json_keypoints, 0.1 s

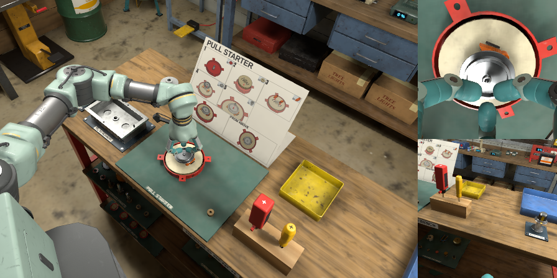R 314 -410 312, 79 60 -12, 52 -76 -38, 142, tips 0 -82 147, 71 41 147, -71 41 147. L 501 367 81, 0 0 -100, 37 93 0, 14, tips 0 15 133, 13 -7 133, -13 -8 132. Base. Camera 251 -227 950, 31 54 -78, 88 -47 3
{"right": {"points": [219.3, -481.6, 326.3, 272.1, -347.8, 342.6, 356.4, -471.6, 280.8], "thumb": [0.0, -81.8, 146.7], "index": [70.7, 40.8, 146.7], "middle": [-70.7, 40.8, 146.7]}, "left": {"points": [500.4, 367.9, 201.1, 507.1, 383.1, 81.1, 494.6, 351.8, 81.2], "thumb": [0.0, 15.0, 132.9], "index": [12.7, -7.3, 133.1], "middle": [-12.7, -7.5, 132.3]}, "base": [0.0, 0.0, 0.000]}

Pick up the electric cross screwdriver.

{"right": {"points": [219.4, -481.8, 326.2, 272.2, -347.9, 342.5, 356.5, -471.8, 280.6]}, "left": {"points": [500.4, 367.7, 206.7, 506.9, 382.8, 86.6, 494.5, 351.6, 86.7], "index": [12.8, -7.4, 133.0], "middle": [-12.8, -7.7, 132.3]}, "base": [0.0, 0.1, 0.000]}
